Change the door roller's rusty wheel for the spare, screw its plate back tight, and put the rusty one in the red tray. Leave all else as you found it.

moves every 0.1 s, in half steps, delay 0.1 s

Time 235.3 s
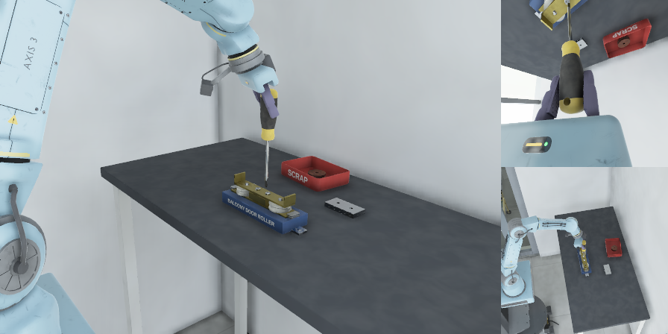C519 R508548471537591518456500590033e437477403

R486498500502432502500
R484498500502432500500
R486500502500434500500
R488498500500434500500
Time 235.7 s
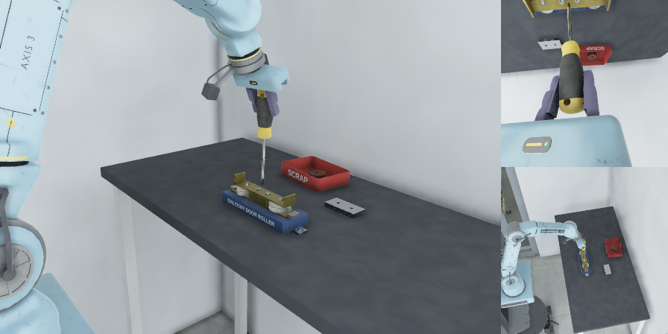C519 R505548471524591533420499561033e439476397

R488500498500432500500
R487500494502430500500
R490502497500428500500
R492502497500424500500
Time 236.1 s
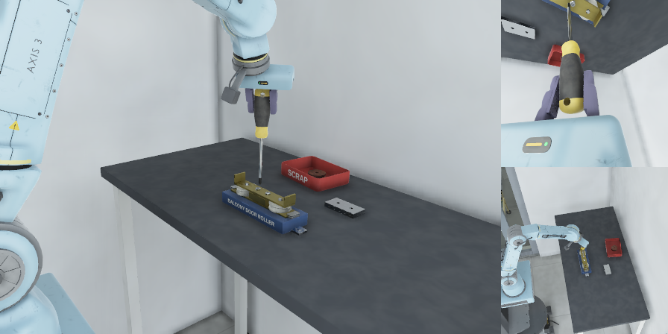C519 R502548471505591541401499514033e445476394

R492502499500424500500
R496500499500438500500
R498500498500454500500
R498500498500472500500
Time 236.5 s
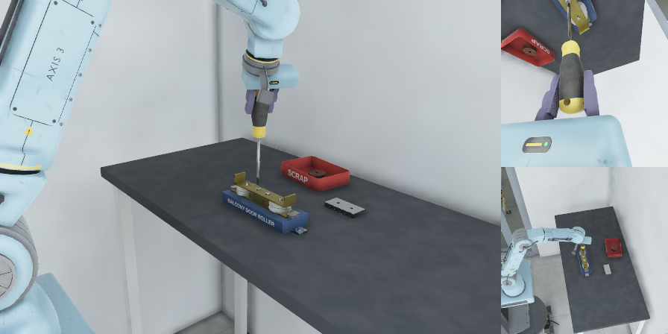C519 R500548470483591537408498462033e454480395

hold
hold
hold
hold
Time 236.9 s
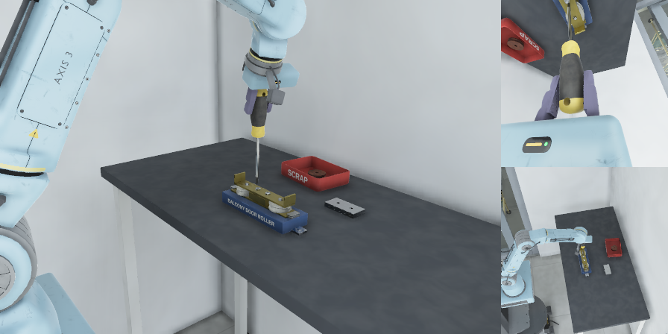C519 R500549470479591535413498451033e456481395

R505506503
R507512505
R505514503
R500510500
R500510500
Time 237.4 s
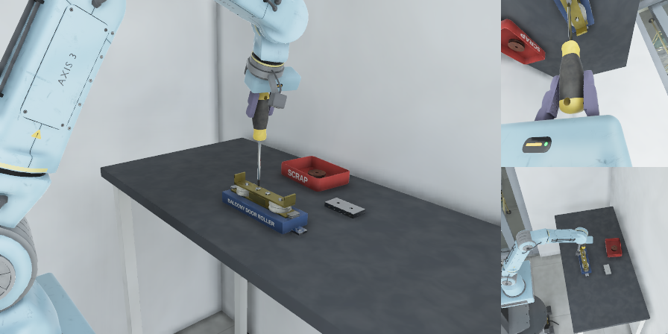C519 R501551471478591535413498451033e457482396

R500510500
R502510500
R502514500500504500500
R502514502500524500500
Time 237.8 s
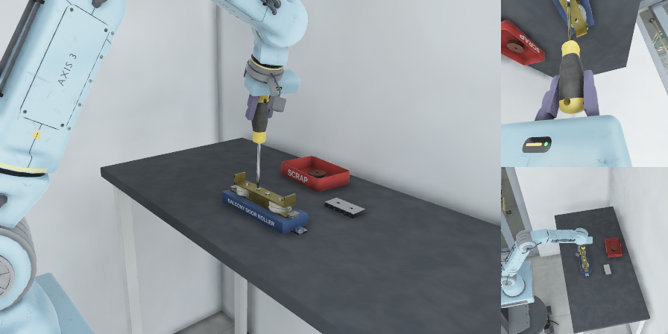C519 R501552471478591535413498451033e458482396

R503514506500544500500
R499514508498552498500
R503514510496556501500
R503514506498556500500
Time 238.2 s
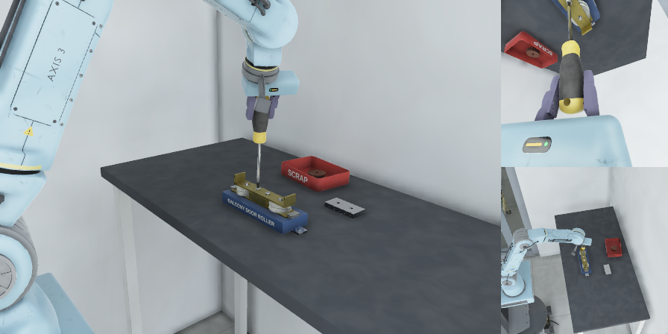C519 R501552472489591541403499476033e452479395

R505514505498556502500
R503514508496556501500
R505514507496556503500
R507514505498556502500
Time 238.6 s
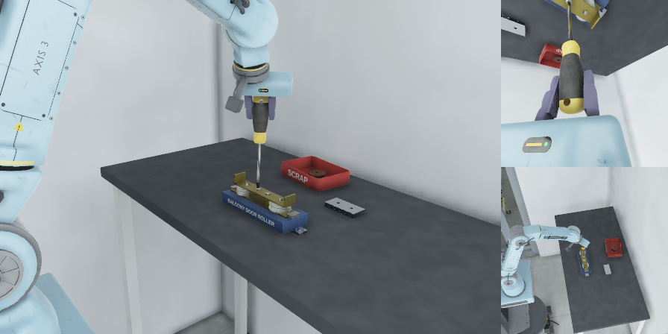C519 R501552473507591542402499518033e445477396

R507514505498556502500
R507514503498556502500
R507514503498556502500
R508514503499556504500
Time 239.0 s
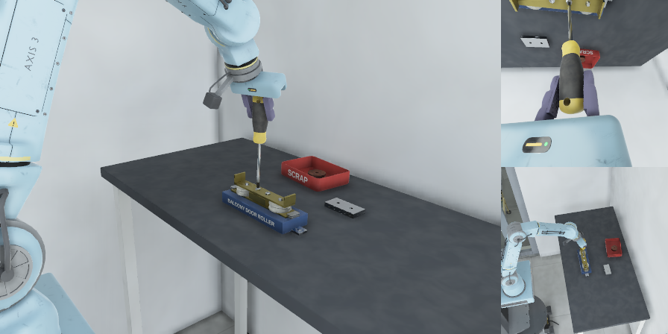C519 R502552474523590536417499556033e440476399

R507516503498556502500
R507516503498556502500
R507514503498556502500
R510514499501558504500
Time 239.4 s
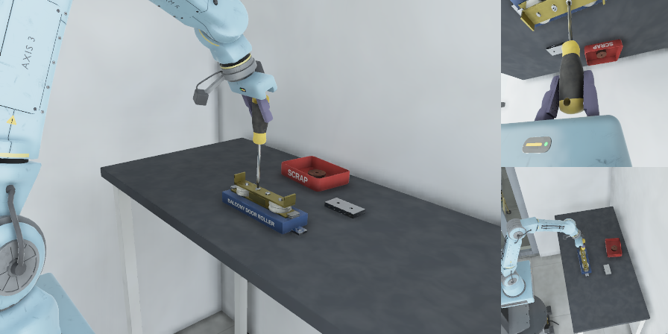C519 R504552475536590523447499585033e435478405

R510514499501558504500
R508514499500556502500e485520549
R508514499500558502500
R510514499500558502500
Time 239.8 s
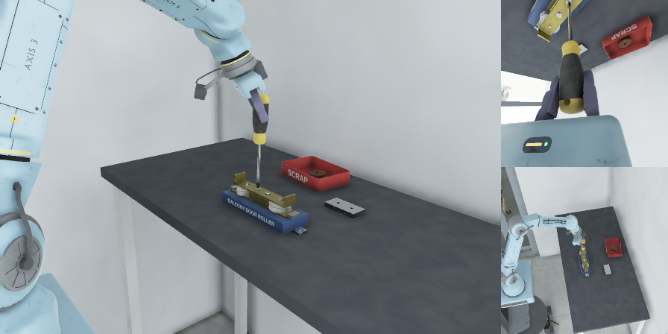C519 R506552475541591507486499599033e432481414

R510514497500556502500
R505514495502544500500
R502514498502530498500
R500500500500498500500
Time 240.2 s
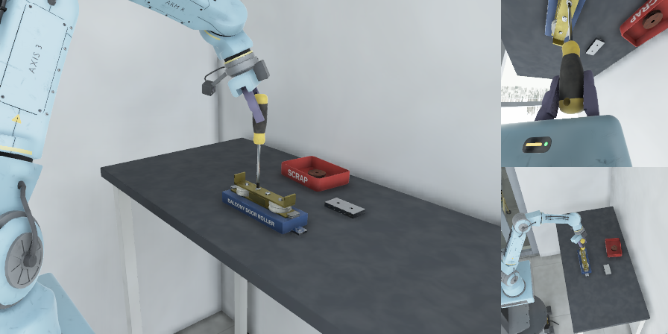C519 R507552474541591492521499598033e431485422

hold
R502500498
hold
hold
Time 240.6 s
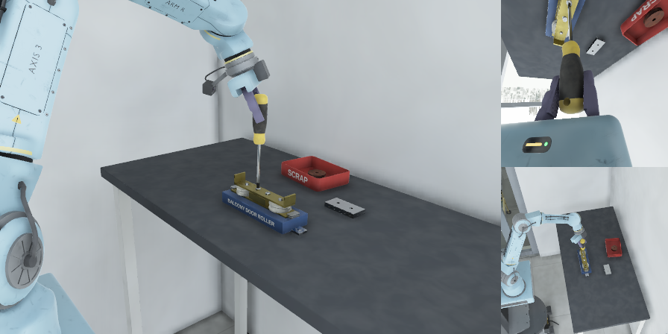C519 R507552474540591493521499598033e431485421

R500482500
R506464497502502502500
R524454484509508509500
R551462472517514520500
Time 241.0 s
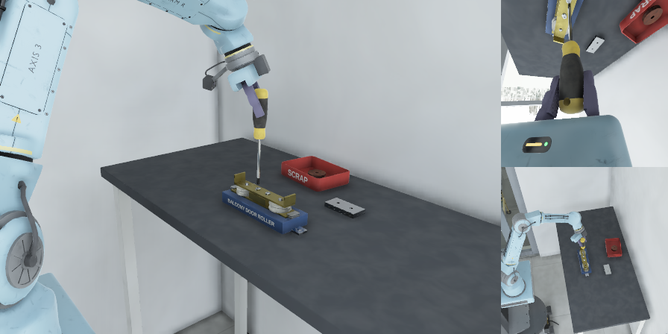C519 R507548474540591493521498598033e431484420

R570480455526522529500
R586498441533528536500
R587510433538532537500
R585518431540534537500
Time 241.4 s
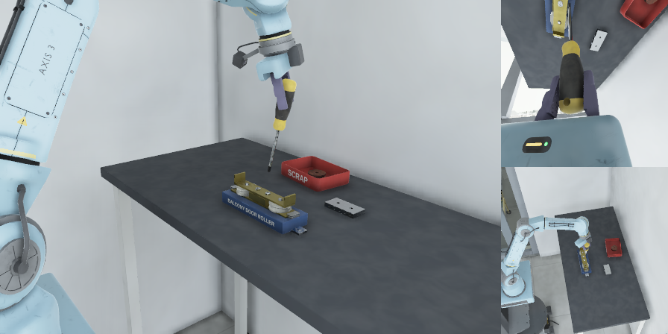C519 R521543465521598506538487592033e444484415

R580526426542536536500
R574536425542540536500
R566544424543544534500
R558548423545548532500
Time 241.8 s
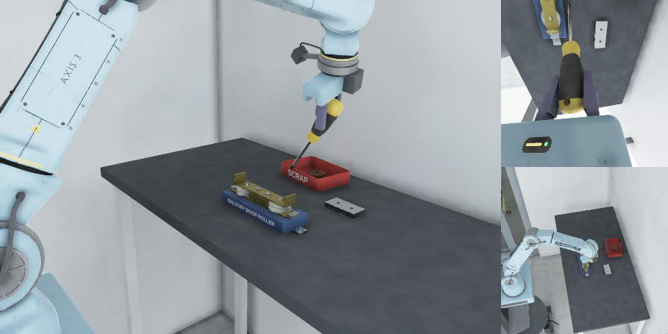C519 R539549449499594533566476571033e462488407

R548554426545552532500
R539558434543554530500
R532560445542554526500
R525562452542558522500
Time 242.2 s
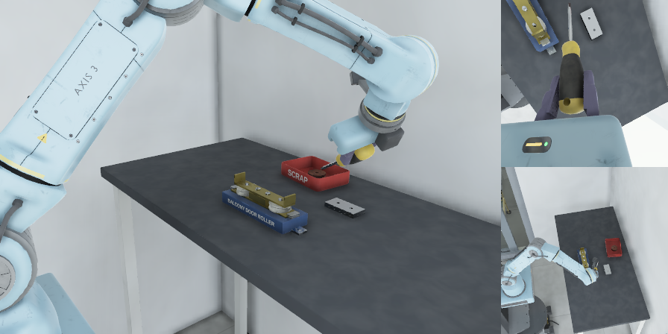C519 R550560433498577564592477531033e474492397

R525564462539562521500e523514489
R525560476535564517500
R539560488528564514500
R548560495524562511500
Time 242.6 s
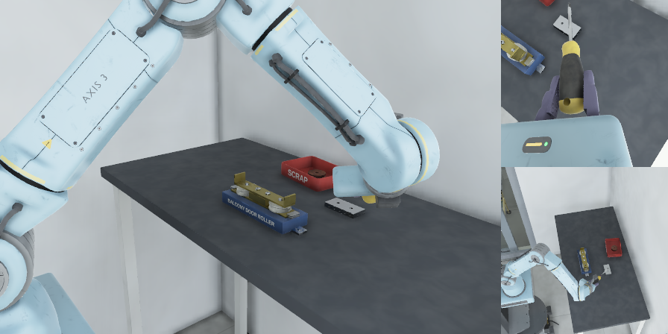C519 R556574425522556580597490480033e480495393

R547574501517550506500
R539586502510532503500
R527576502504514501500
R510556503
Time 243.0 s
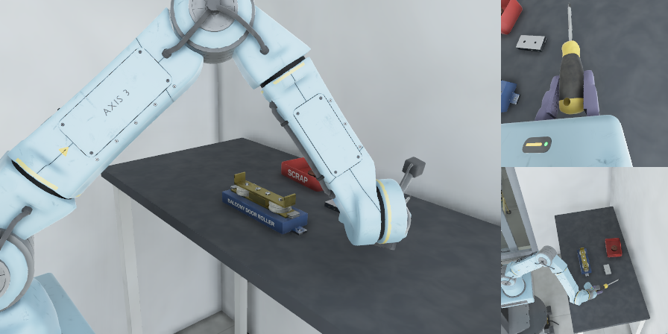C519 R565590424548547574584500445033e488505399

R501538504500500498500
R498526502
R498512502
R500504500500500500512
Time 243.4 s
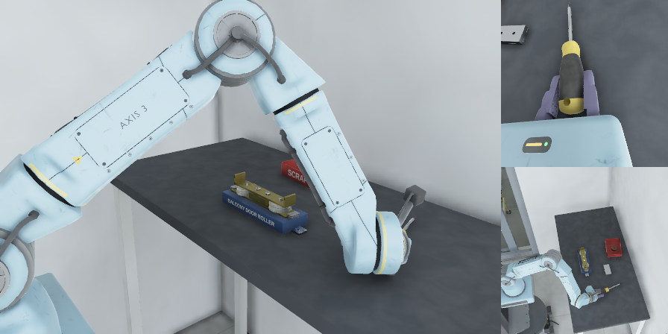C519 R566600424550547573583500444033e493511400

hold
hold
hold
hold
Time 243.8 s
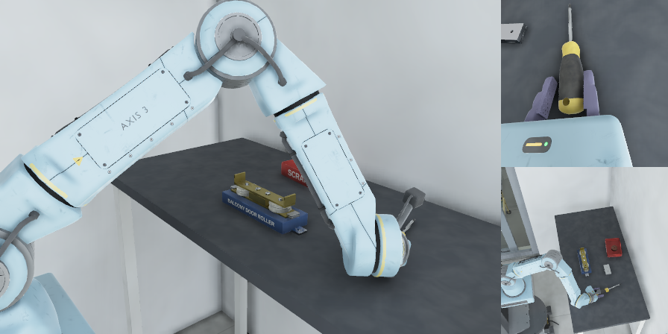C519 R566600424550547573583500444045e493511400

hold
R504488497
R505470493
R499448490498500502500
R490432489495500505500
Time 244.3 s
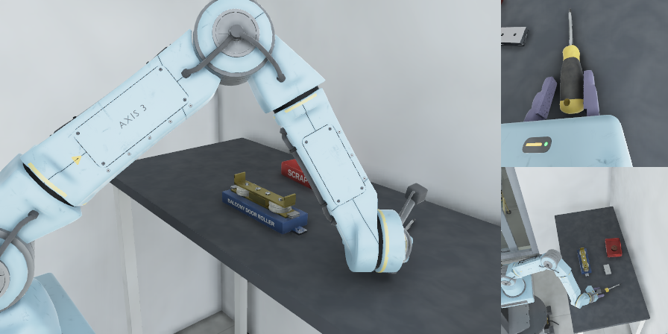C519 R567597423550547573583500444045e492509400

R478420491485500510500
R468422490478500515500
R468426490476502516500
R472434490476502516500
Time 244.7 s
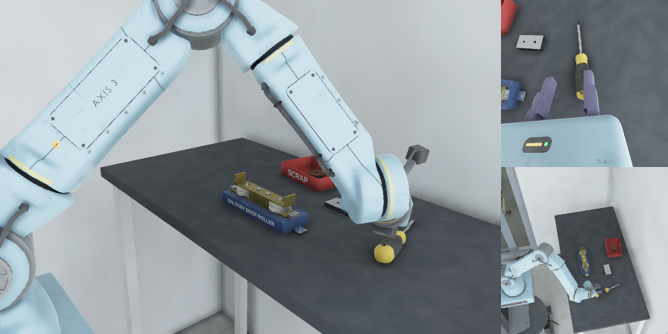C519 R563581421546557568583501444045e480497398

R479452493482500513500
R485468494489500508500
R493484497495502505500
R498496500
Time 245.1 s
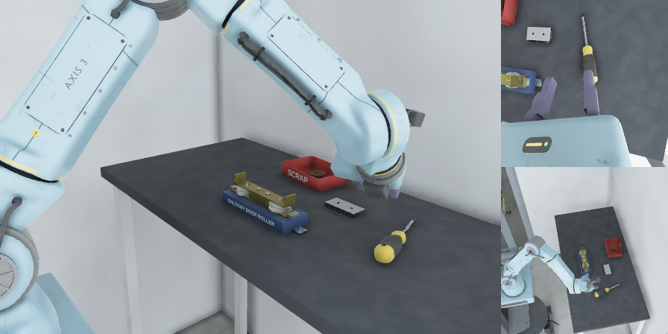C519 R558570419541570559582500443045e469489398

R500500502500500500500
hold
hold
hold
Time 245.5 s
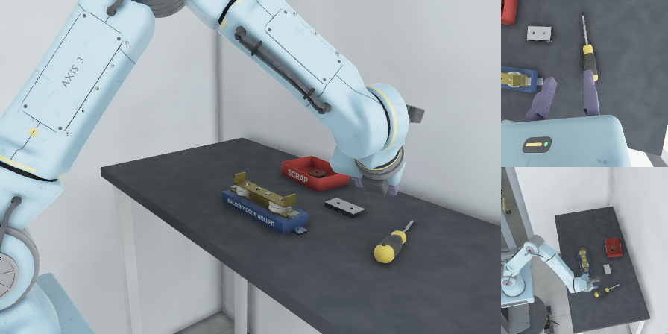C519 R557569419541571558582500442045e469488398

hold
hold
hold
hold
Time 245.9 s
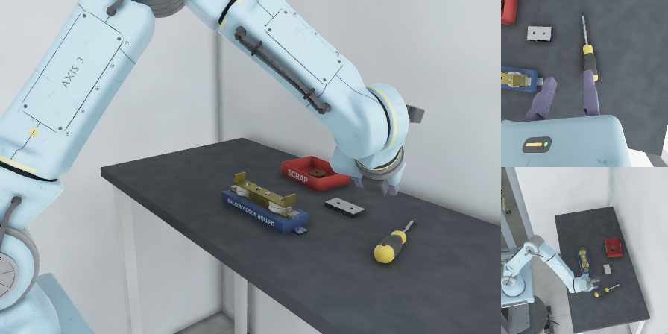C519 R557569419541571558582500442045e469488398

hold
hold
hold
hold
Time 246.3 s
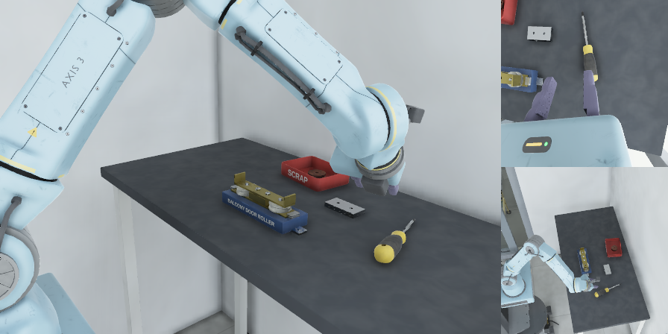C519 R557569419541570558582500442045e469488398

done
